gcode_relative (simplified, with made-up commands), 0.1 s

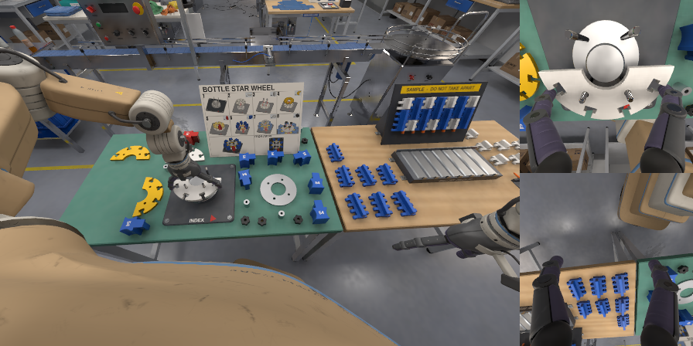R 294 -346 171, 0 0 -100, -18 98 0, 126, tips 0 -74 146, 0 74 147. L 321 333 90, 3 2 -100, 35 -94 -1, 126, tips 0 84 140, 0 -83 141. Base. Head 17 54. Camera 86 21 621, 55 17 -81, 30 -96 0

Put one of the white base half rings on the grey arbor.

T2 G91 G1 X0.4 Y-0.2 Z-12.2
